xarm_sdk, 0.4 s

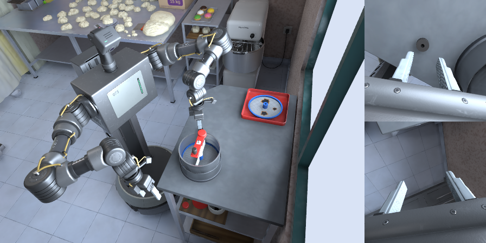R 525 -279 124, 32 7 -94, 90 30 33, 75. L 420 182 76, 1 -2 -100, 70 -72 2, 44. Camera 1002 -468 1066, -50 45 -74, 76 64 -11
right.set_servo_cartesian([525.4, -278.9, 124.4, 160.9, 1.8, 107.9])
right.set_gripper_position(579)
left.set_servo_cartesian([419.8, 182.5, 75.5, 178.7, 0.3, 44.3])
left.set_gripper_position(340)

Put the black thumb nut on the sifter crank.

right.set_servo_cartesian([525.1, -279.2, 124.2, 160.9, 1.8, 107.9])
left.set_servo_cartesian([419.8, 192.5, 53.8, 180.2, 0.1, 50.1])
